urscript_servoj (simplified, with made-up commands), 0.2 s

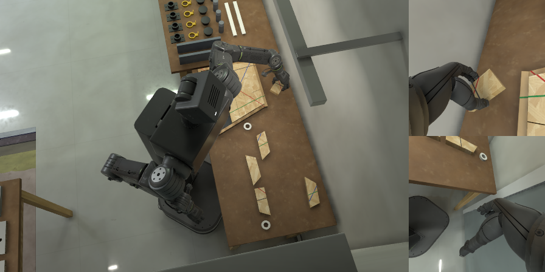R joints -60 4 -2 136 -1 -58 5, 129 -196 93, -32 0 -95, 95 0 -32, 81, tips 13 -10 103, 18 89 104, 3 90 105, -11 90 102, -24 88 86. L joints -45 43 36 78 88 -46 -56, 204 600 89, -11 2 -99, -99 6 11, 43, tips 13 -11 105, 20 -67 105, 6 -67 105, -8 -35 47, -18 -35 42. Torso joints 927. Base. Camera 336 -374 1645, -20 32 -93, 87 48 -3
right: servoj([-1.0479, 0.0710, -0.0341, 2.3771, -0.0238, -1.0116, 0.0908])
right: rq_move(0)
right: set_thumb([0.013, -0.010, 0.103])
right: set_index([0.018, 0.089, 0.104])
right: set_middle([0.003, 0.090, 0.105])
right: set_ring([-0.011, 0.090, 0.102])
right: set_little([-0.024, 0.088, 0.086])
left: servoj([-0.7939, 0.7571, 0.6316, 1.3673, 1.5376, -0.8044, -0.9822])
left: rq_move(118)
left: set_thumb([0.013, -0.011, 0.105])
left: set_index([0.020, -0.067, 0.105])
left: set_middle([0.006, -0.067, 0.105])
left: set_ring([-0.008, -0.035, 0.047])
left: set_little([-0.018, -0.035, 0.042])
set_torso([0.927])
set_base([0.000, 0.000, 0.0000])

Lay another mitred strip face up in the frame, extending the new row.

left: servoj([-0.7423, 0.8302, 0.5706, 1.3064, 1.6389, -1.0071, -1.3972])
left: rq_move(165)
left: set_thumb([0.016, -0.047, 0.093])
left: set_index([0.019, -0.047, 0.101])
left: set_middle([0.004, -0.048, 0.099])
